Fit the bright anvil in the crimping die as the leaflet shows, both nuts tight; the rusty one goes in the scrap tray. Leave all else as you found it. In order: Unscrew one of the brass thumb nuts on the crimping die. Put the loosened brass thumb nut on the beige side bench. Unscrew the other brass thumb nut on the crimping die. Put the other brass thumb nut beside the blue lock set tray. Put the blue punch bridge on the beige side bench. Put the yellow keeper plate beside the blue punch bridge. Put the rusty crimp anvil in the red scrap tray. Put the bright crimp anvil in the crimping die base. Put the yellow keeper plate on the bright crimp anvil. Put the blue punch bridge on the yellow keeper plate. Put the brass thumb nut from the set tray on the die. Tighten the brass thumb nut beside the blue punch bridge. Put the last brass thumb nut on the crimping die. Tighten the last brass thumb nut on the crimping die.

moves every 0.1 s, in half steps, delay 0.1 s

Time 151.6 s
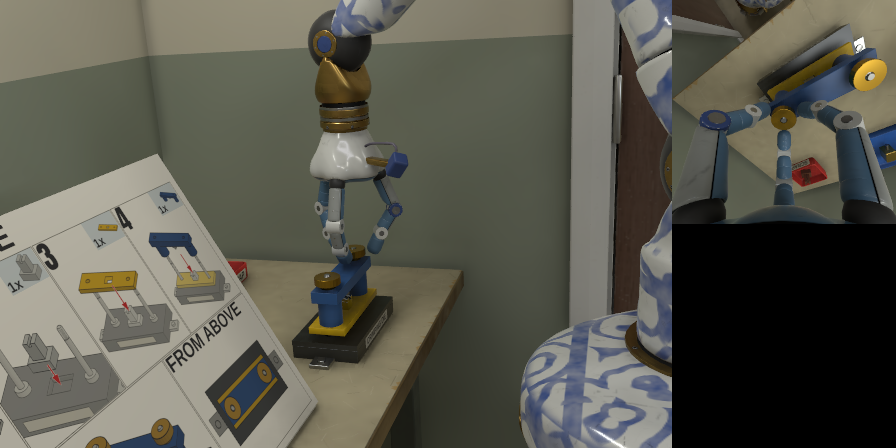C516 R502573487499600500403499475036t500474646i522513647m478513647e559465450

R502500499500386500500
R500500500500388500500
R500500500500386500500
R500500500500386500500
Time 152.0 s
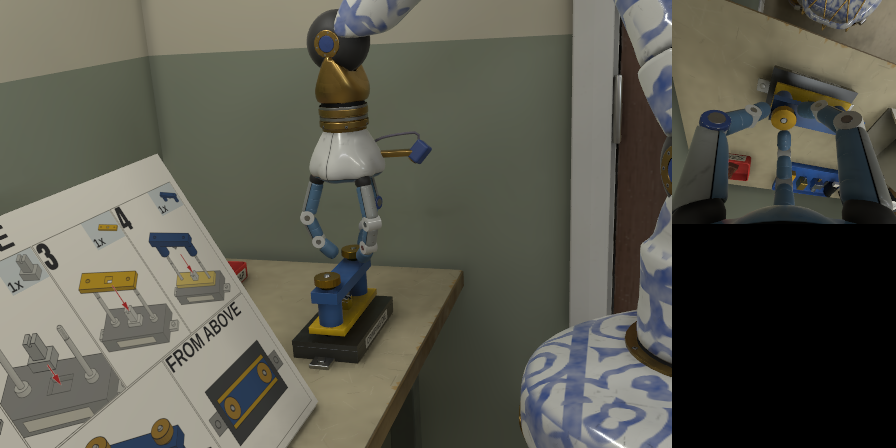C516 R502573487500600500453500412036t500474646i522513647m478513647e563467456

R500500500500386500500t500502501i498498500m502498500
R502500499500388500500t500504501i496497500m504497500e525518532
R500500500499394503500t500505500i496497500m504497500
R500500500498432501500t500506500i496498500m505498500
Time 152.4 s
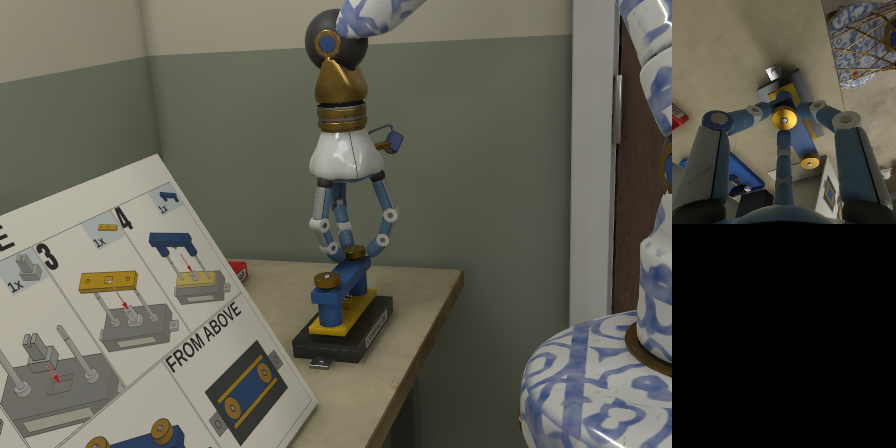C516 R502573487501600500535500406032t500475647i521512647m479512647e567470462

R499500498500472500500t500505498i494497498m506497498
Rt500509496i488493494m513493494
Rt500514493i481488489m519490489
R500500500500500500500t500515493i481489489m519490489
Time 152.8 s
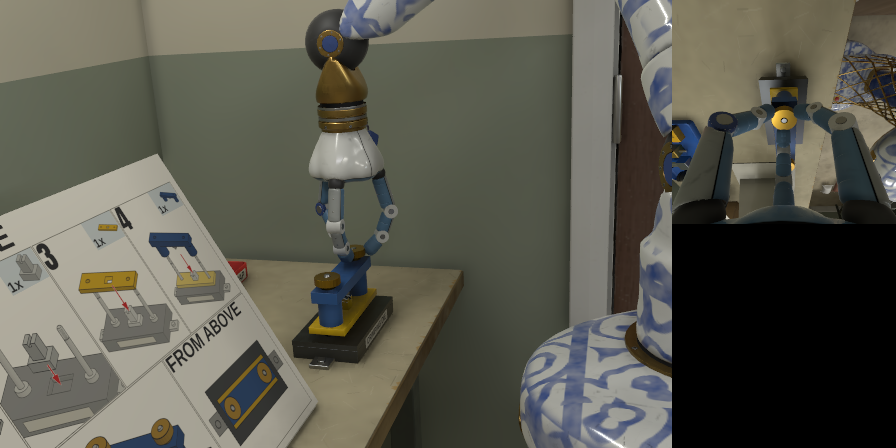C516 R502573487500600500562500421025t500480646i518510646m482509646e569472464

Rt500515493
R500498500500508500500
R500498500500546500500i482489489
R500498500500588500500
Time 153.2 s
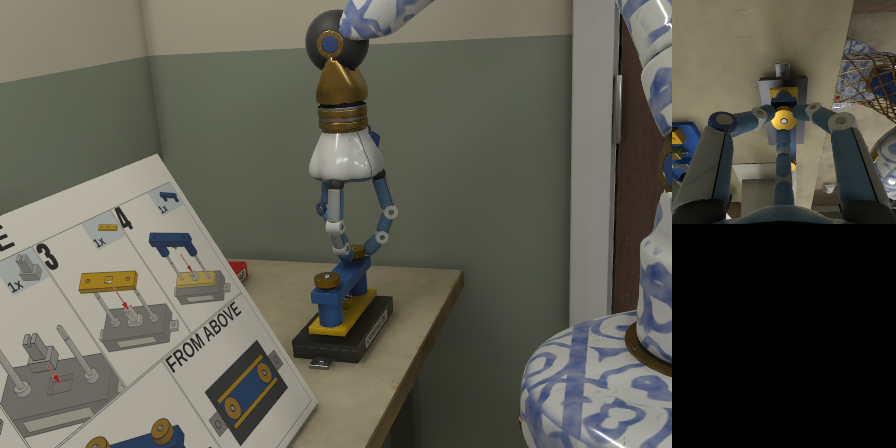C516 R502573487500600500557500418023t500480646i517510646m483509646e569472464

R500498500500608500500
R500498500500612500500
R500498500500612500500
R500498500499614498500
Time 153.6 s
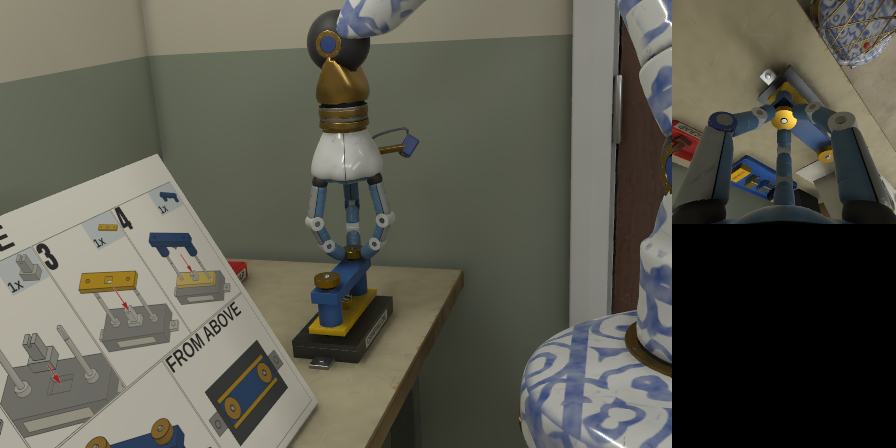C516 R502573487500600500483500402023t500480646i518509646m483510646e565468458

R500498500499614498500
R500498500500612500500
R500498500500614500500
R500498500500614500500
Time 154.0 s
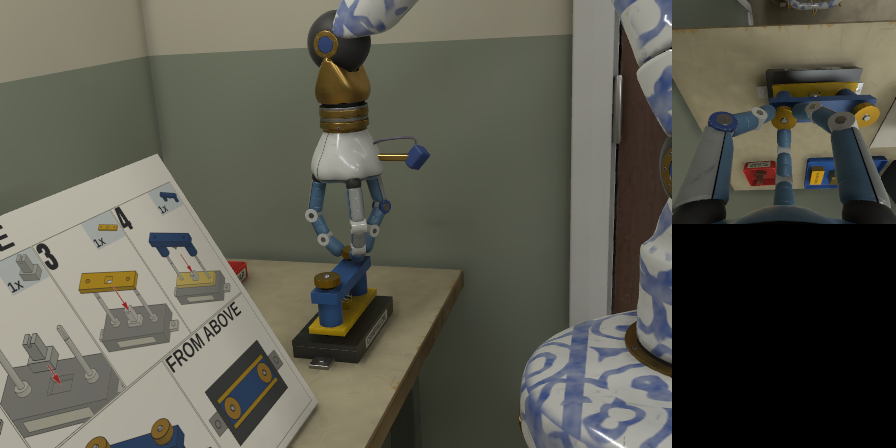C516 R502573487500600500415499447023t500480646i518509646m483510646e561466453

R500498500499612498500e486496483
R500498500499612498500
R500498500500614500500i480491489m517489490
R500498500500612500500
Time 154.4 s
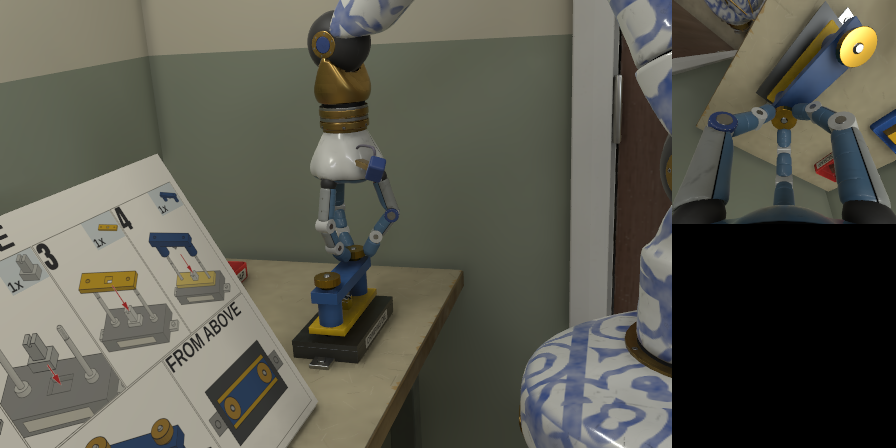C516 R502573487500600500404500527023t500480646i518509646m483510646e558465449

R500498500500614500500
R498498501500612500500
R498498501500612500500
R498498501500614500500
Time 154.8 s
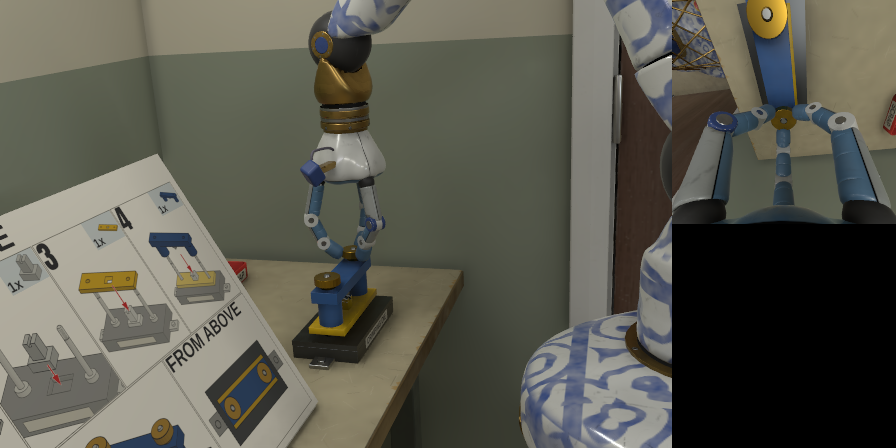C516 R502573487500600500455500590023t500480646i517510646m483509646e554464445

R500498500499612498500
R500498500499614498500
R498498501500614500500i482490490e490500488
R498498501500612500500
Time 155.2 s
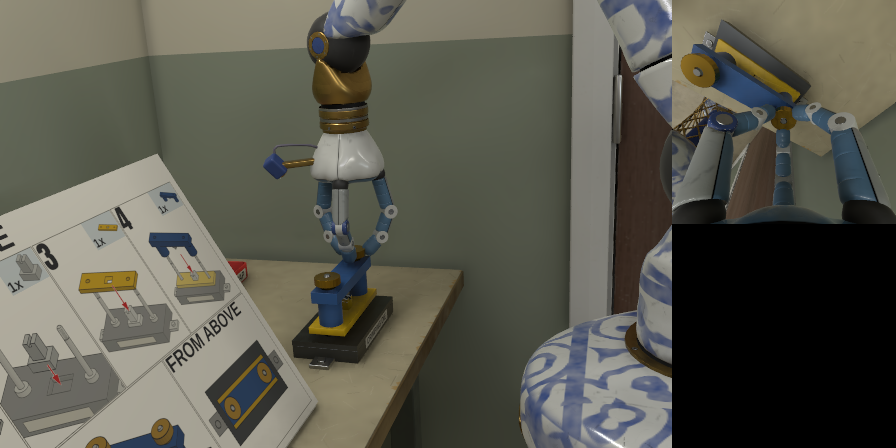C516 R502573487500600500536500593023t500480646i517510646m482509646e551464441

R500498500500612500500
R498498501500614500500t500511495i486492493m514492493
R498498501500614500500t500504498i495497498m505497498
R498498501499606498500t500499500i501500500m499500500
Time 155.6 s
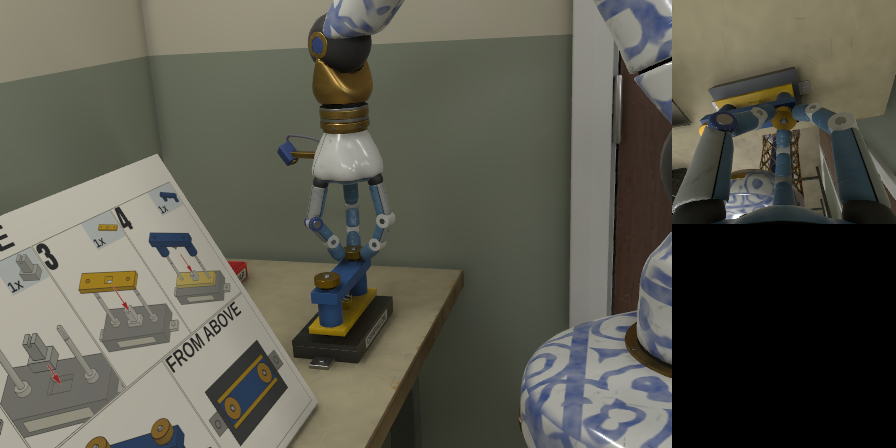C516 R502573487500600500593500536024t500480646i517510646m482509646e548464438

R500500500499570498500t500498500i501500500
R500500500500522500500t500498500i501501500m499500500
R500500500500460500500t500497500i501501499m499500499
R500500500502412499500t500497500i502502499m497501499
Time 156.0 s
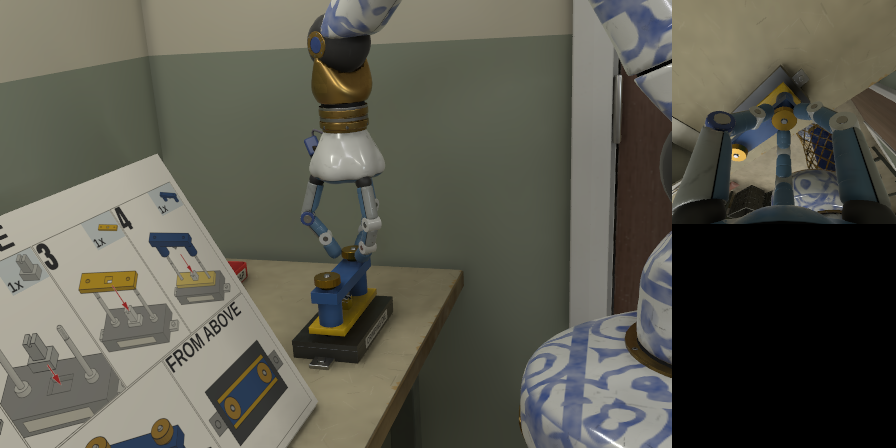C516 R502573487500600500600500500028t500478646i519511646m480511647e546464436

R500500500502390499500
R502500499501386502500
R500500500500386500500t500499500i502501500e521498521
R500500500500386500500t500499500i502501501m500501501
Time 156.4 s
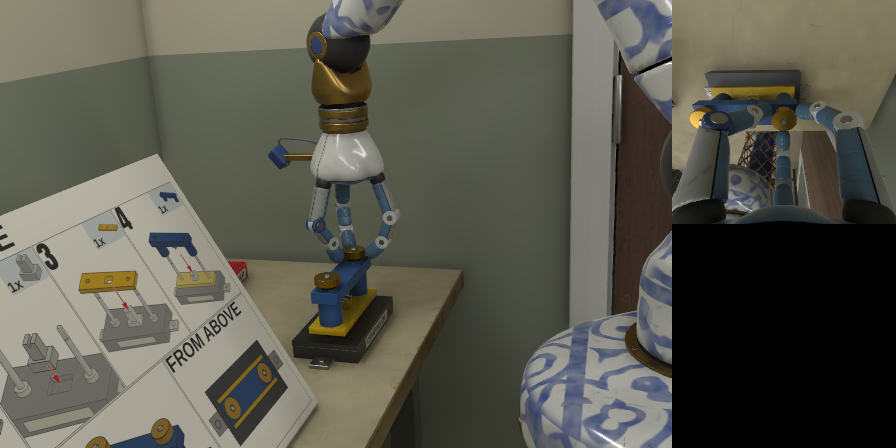C516 R502573487500600501570500571033t500475646i521512646m478512646e548464438

R500498500500388500500t500499500m500501501
R502500499500386500500
R502500499500388500500t500499500
R500500500498386501500
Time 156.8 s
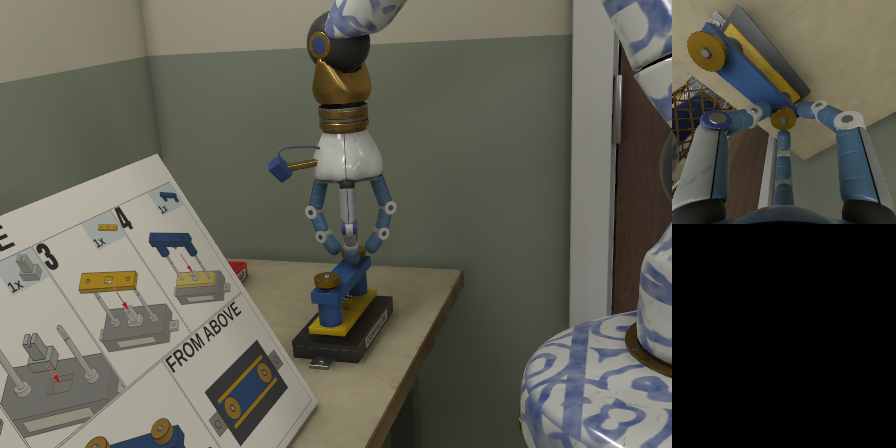C516 R502573487500600501494499600036t500474646i523513646m477513647e552464442

R500500500498388501500
R500500500500388500500
R500500500501386502500
R500498500500386500500
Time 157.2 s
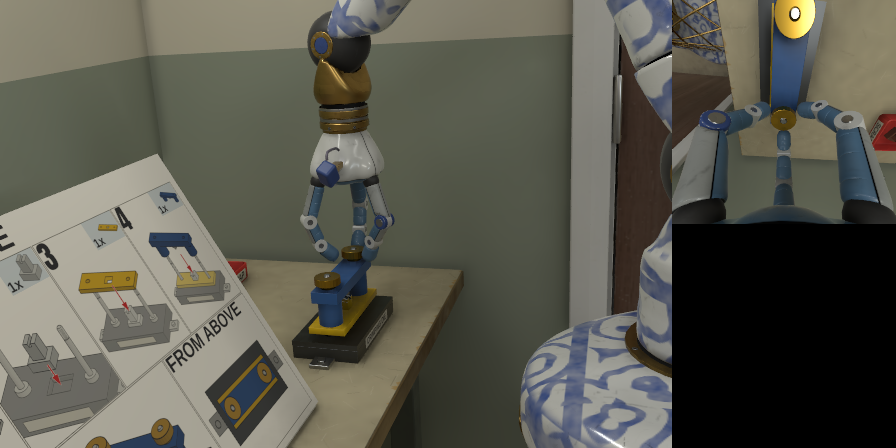C516 R502573487500600500422500563036t500474646i523513646m477513647e555464445

R501498502500388500500e520504523
R500500500500388500500
R500500500500386500500
R499500498500388500500
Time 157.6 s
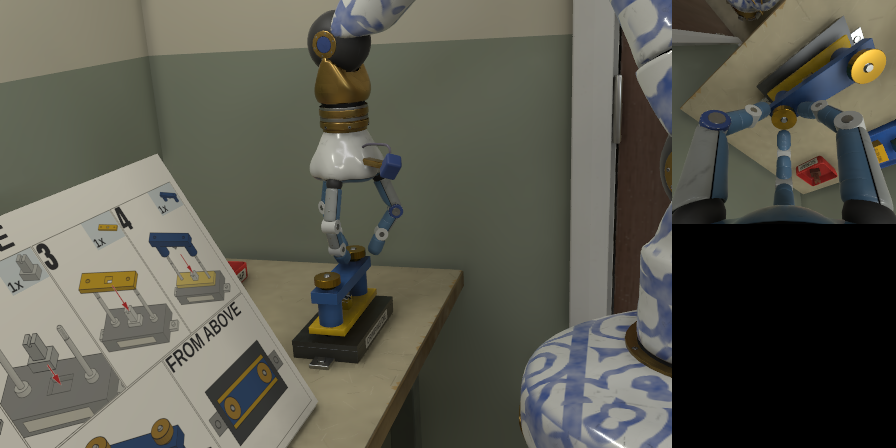C516 R502573487500600500401500485036t500474646i523513646m477513647e559465450

R500500500500386500500
R500500500500386500500
R500500500498388501500
R500500500498388501500e524512530
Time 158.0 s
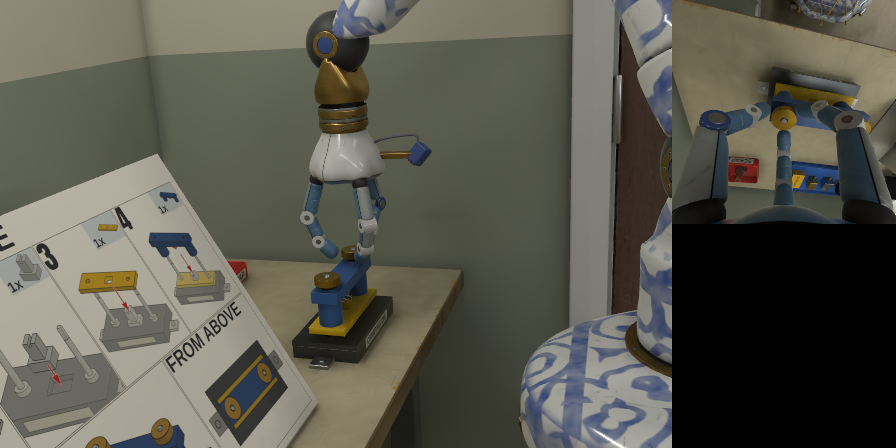C516 R501573487500600500445500417036t500474646i523513646m477513647e562466454

R502500499501386502500
R500500500501388502500t500502500i498499500m503499500
R499500498500386500500t500504500i496497500m505498500
R500500500500394500500m504497500
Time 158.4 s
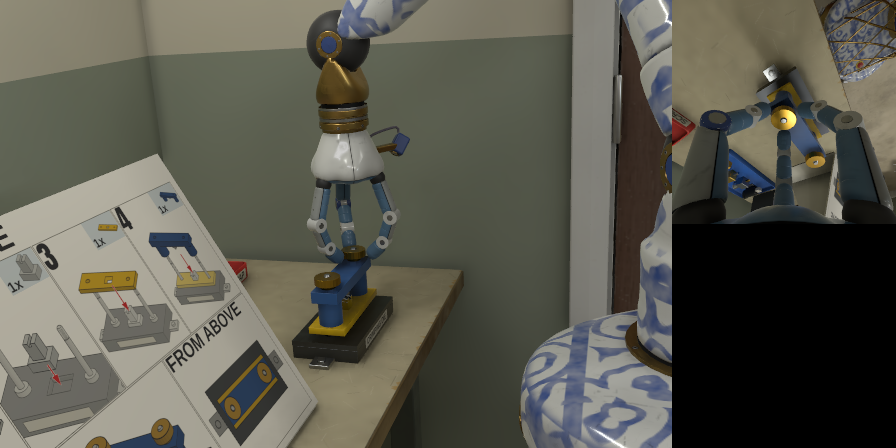C516 R502573487500600500525500403034t500475646i522513646m479512647e566469460

R501500502500432500500t500504500i496497500m504497500
R500500500500472500500t500504500i497498500
Rt500503499i495497498m506497497
Rt500506497i490494494m511494494
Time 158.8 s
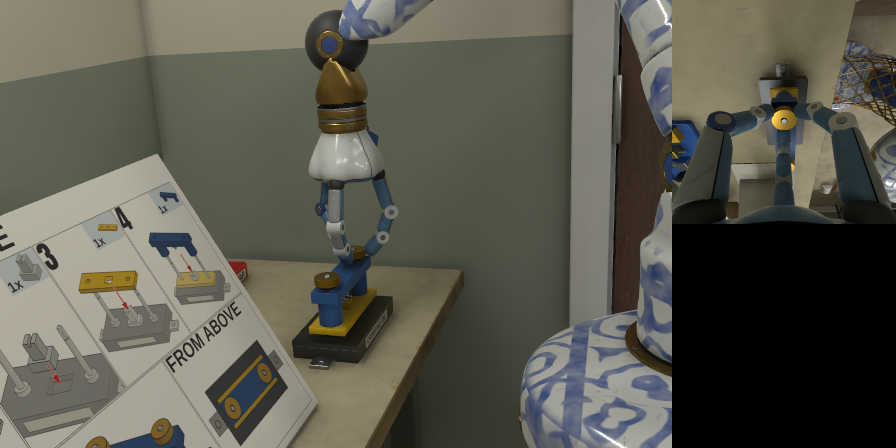C516 R502573487501600500562500422027t500479647i519511647m482510647e569471464

Rt500509495i486492492m514492492
Rm514493493
R500498500500508500500t500511495i484491492m517492492
R500498500500542500500t500516492i479487487m522489487
R500498500500580500500t500517492i478487486m523488486
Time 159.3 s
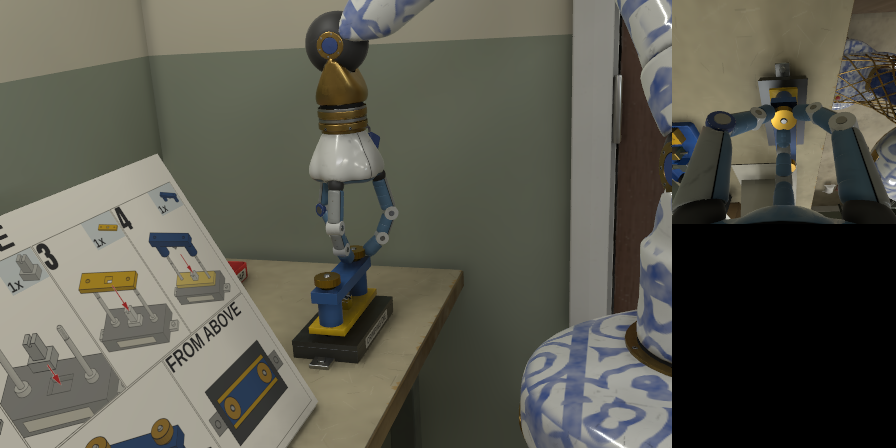C516 R502573487501600500557499418024t500480645i517510646m483509646e569471464

R500498500500602500500t500518491i475487484m524486484
R501498502500606500500t500520489i472486482m526484482e486488477
R501498502500606500500t500522488i470486480m527483480
R500498500500606500500
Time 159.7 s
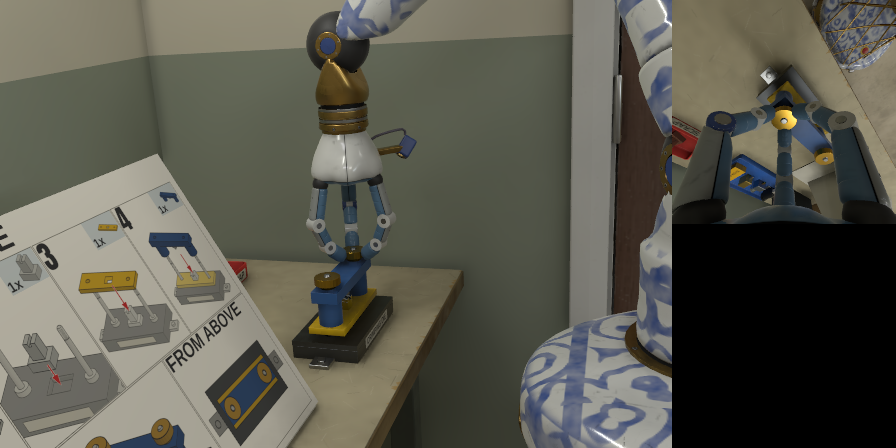C516 R501574487500600499488499401023t500480645i518509646m484510646e565469459

R500498500499604498500
R500498500499604498500
R500498500500604500500
R500496500500604500500
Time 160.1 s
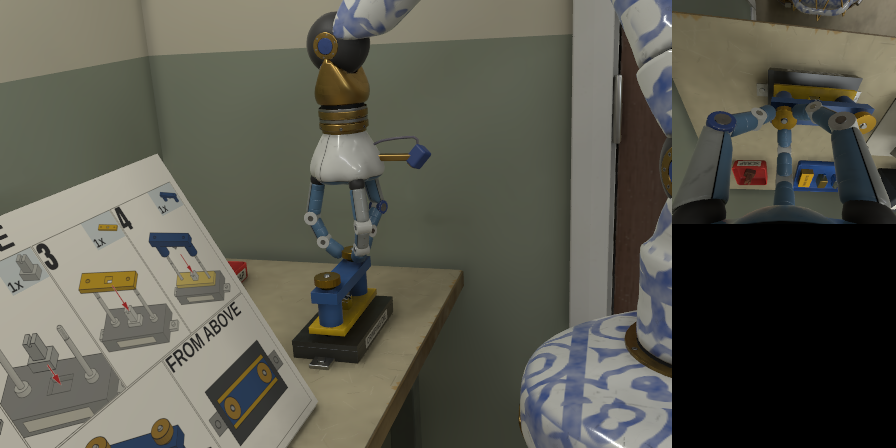C516 R502574487500600499422500437022t500481645i518509645m484510645e561466454

R500498500499604498500
R500498500499604498500
R500496500500604500500m526482481
R500498500500604500500
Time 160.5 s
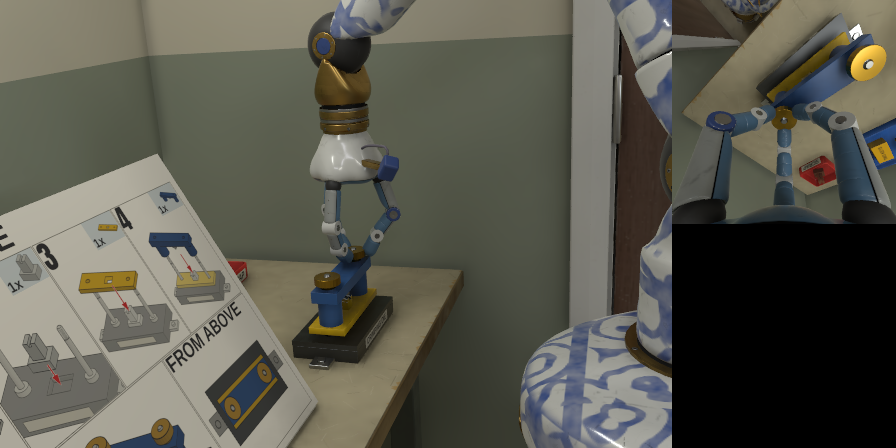C516 R502574487500600500400500508022t500480645i518509645m484510645e558465449

R500498500500604500500e489496487
R499496498499604498500
R500496500499604498500
R500498500500604500500
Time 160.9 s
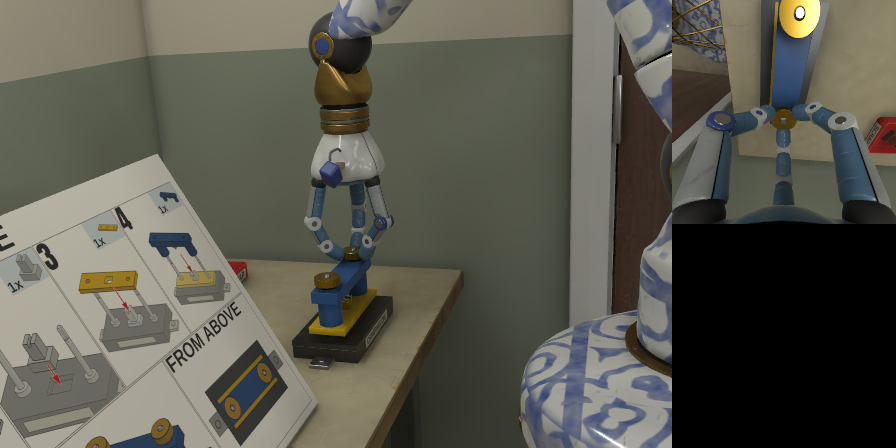C516 R502574487500600500434500575022t500480645i517509645m483509646e555464446

R500498500500604500500
R500498500500600500500
R498498501500578500500
R498496501500552500500
